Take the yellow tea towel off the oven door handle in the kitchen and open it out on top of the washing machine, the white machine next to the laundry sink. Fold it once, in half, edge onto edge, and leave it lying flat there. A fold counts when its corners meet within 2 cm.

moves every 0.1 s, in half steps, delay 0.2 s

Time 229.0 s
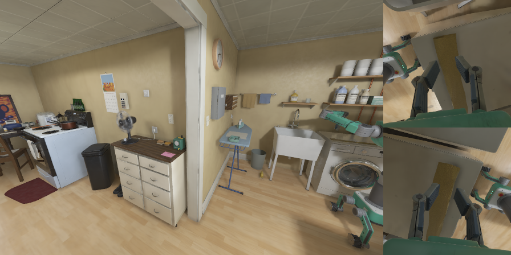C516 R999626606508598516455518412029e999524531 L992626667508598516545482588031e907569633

hold
hold
hold
hold
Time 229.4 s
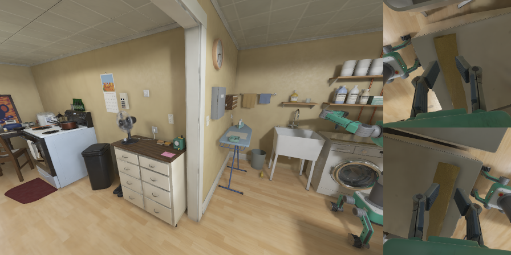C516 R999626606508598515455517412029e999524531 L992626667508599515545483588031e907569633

R501498498
hold
hold
hold
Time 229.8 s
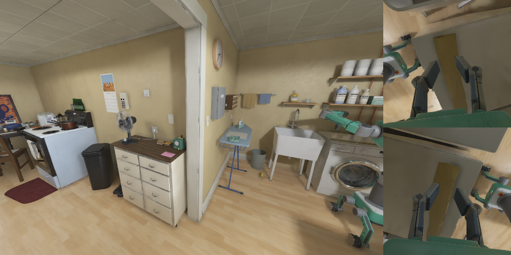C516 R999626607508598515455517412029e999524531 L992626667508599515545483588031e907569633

hold
hold
hold
hold
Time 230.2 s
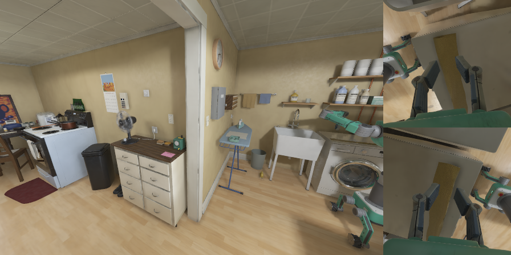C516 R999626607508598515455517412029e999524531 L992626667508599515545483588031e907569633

done
